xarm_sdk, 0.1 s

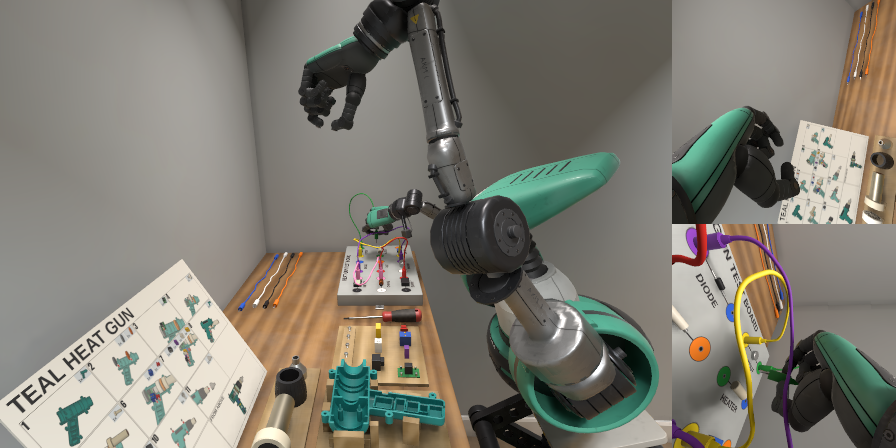R 404 -589 113, 7 -70 -71, 100 2 8, 1, tips 18 34 106, 18 57 108, 6 44 66, -10 42 59, -22 41 53. L 480 134 507, 34 20 -92, -72 68 -12, 13, tips 17 -27 107, 17 -66 107, 6 -44 75, -10 -40 66, -21 -39 59. Base. Camera 403 765 536, 10 -96 -27, -99 -9 -5
right.set_servo_cartesian([403.6, -588.5, 112.7, 173.4, 44.3, 86.4])
right.set_gripper_position(12)
right.move_thumb(17.5, 34.3, 106.2)
right.move_index(18.5, 57.0, 107.8)
right.move_middle(6.3, 44.3, 66.0)
right.move_ring(-10.4, 42.2, 58.9)
right.move_little(-21.8, 40.8, 53.5)
left.set_servo_cartesian([479.7, 133.7, 507.3, -172.8, 22.0, -130.5])
left.set_gripper_position(112)
left.move_thumb(17.4, -27.3, 106.7)
left.move_index(17.3, -66.4, 107.4)
left.move_middle(6.4, -43.5, 74.5)
left.move_ring(-9.8, -40.0, 66.1)
left.move_little(-21.3, -38.9, 59.4)
base.move(0.0, 0.0, 0.0)

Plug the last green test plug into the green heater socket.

right.set_servo_cartesian([397.6, -589.1, 85.1, 172.4, 48.2, 92.6])
right.set_gripper_position(1)
right.move_thumb(17.3, 37.5, 105.0)
right.move_index(19.6, 53.7, 106.3)
right.move_middle(6.3, 44.3, 66.2)
right.move_ring(-10.5, 42.3, 58.7)
right.move_little(-20.9, 40.0, 53.2)
left.set_servo_cartesian([479.1, 134.0, 507.8, -172.8, 22.0, -130.5])
left.set_gripper_position(111)
left.move_thumb(17.4, -26.9, 106.8)
left.move_index(17.3, -66.8, 107.4)
left.move_middle(5.6, -43.3, 74.8)
left.move_ring(-9.8, -40.1, 65.7)
left.move_little(-20.9, -39.1, 59.1)
